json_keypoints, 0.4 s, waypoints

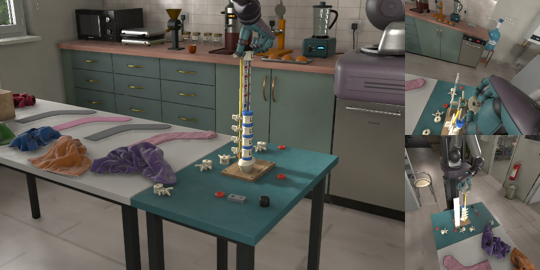R 441 -85 359, 30 -12 -95, -36 -93 0, 17, tips 16 24 107, 17 68 108, 7 45 63, -10 43 55, -22 42 51. Base. Camera -64 1127 561, 45 -83 -32, -88 -47 -1
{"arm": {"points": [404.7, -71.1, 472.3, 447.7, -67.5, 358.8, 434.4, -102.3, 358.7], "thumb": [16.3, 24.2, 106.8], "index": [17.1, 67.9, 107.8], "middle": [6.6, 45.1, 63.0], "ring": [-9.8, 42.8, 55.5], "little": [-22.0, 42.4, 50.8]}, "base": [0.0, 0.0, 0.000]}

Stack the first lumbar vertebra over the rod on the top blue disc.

{"arm": {"points": [404.7, -71.3, 390.4, 445.0, -74.7, 276.9, 437.0, -95.4, 276.9], "thumb": [16.4, 32.0, 103.7], "index": [18.6, 58.7, 104.6], "middle": [6.6, 44.4, 62.6], "ring": [-9.9, 43.0, 55.2], "little": [-21.4, 41.6, 51.5]}, "base": [-0.1, 0.0, 0.000]}
